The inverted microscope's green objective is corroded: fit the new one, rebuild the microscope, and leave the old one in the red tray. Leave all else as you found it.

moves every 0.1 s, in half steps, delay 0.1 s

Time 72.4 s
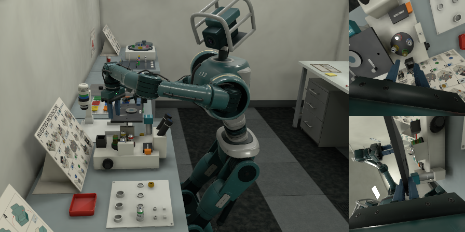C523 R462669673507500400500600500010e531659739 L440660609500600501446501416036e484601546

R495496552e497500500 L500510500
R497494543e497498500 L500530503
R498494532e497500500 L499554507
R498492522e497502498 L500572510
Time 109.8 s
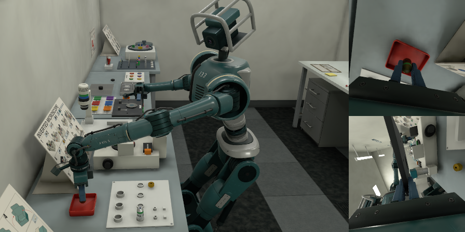C523 R460669686507500400500600500010e531657740 L423710520500600501473499596023e494627519

L503512500
hold
hold
L500500500500500500515
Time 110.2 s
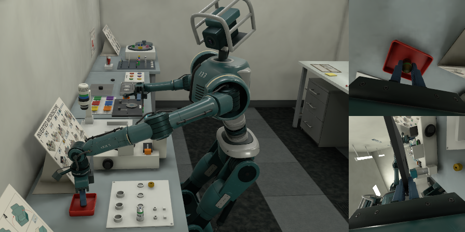C523 R460669686507500400500600500010e531657740 L424711520500600500473500596023e494628519

hold
hold
L501500498
L501488498
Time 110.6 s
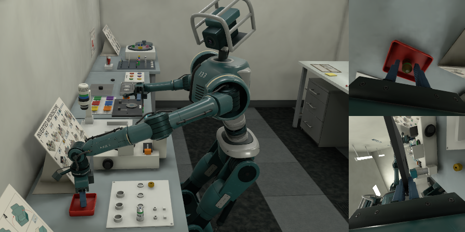C523 R460669686507500400500600500010e531657740 L423711520500600500473500596038e494628519

L501468498
L512448497500498500500e514458473
L535436491500494500500
L562446482500490500500
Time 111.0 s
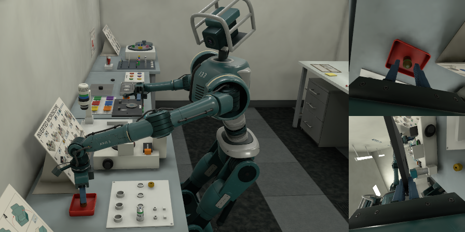C523 R460669686507500400500600500010e531657739 L425703519500600500471500596038e498620513

L589474473501486498500
L605492470501484498500
L610498469501482498500e590480433
L609498471501482498500
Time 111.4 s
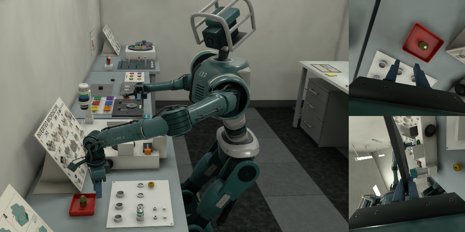C523 R460669686507500400500600500010e531657739 L445697513500600500461500592038e517613496

L607498469501482498500
L606498468500484497500
L602496470500484497500
L581504477500488500500
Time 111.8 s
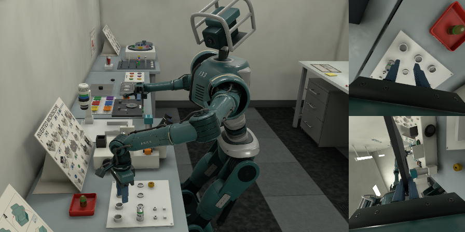C523 R460669686507500400500600500010e531657739 L468696506500600500450500586038e539614487

L553516483500492500500
L526518492
L510510497501498498500
hold
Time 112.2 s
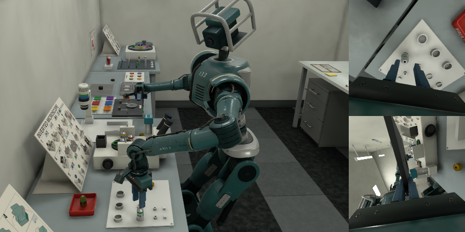C523 R460669686507500400500600500010e531657739 L478699503500600500445500583038e546616485

hold
hold
L501514498
L502526497
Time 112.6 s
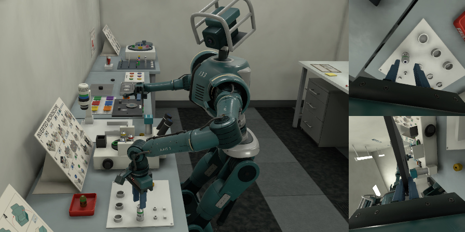C523 R460669686507500400500600500010e531657739 L478700503500600501445500583038e546616485

L502534497
L501536496
L501534496
L502528497
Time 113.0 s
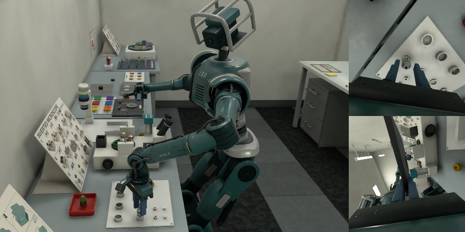C523 R460669686507500400500600500010e531657739 L478708503500600501445500583038e543617486

L501514498
L501504498
hold
L500500500499500502476
hold
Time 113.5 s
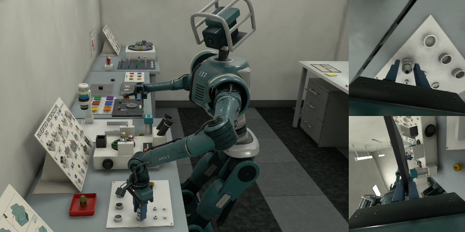C523 R460669686507500400500600500010e531657739 L478710502500600501445500583037e543618486

hold
hold
hold
hold
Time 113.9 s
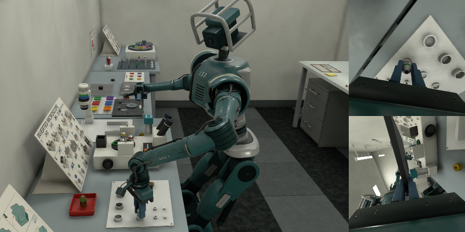C523 R460669686507500400500600500010e531657739 L478710502500600500445500583023e543618486

L502480501
L500456503
L497432513501496498500
L491418528501488498500
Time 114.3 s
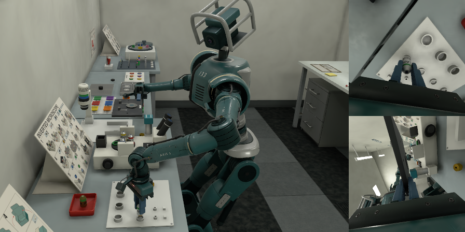C523 R460669686507500400500600500010e531657739 L478701504500600500444500583023e546616485

L481428554498478499500
L474444579498470499500
L470456591501466498500
L469458592501464498500e434478520
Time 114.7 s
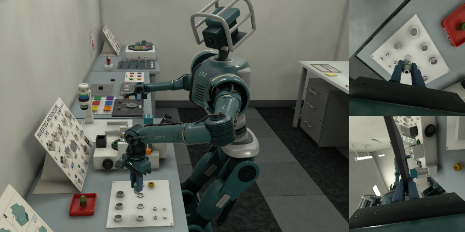C523 R460669686507500400500600500010e531657739 L473688519500600500428500569023e539614487

L469460592500462500500e430476524
L468460594500462500500e429476529
L468460594500462500500e426474536
L469460592500464500500
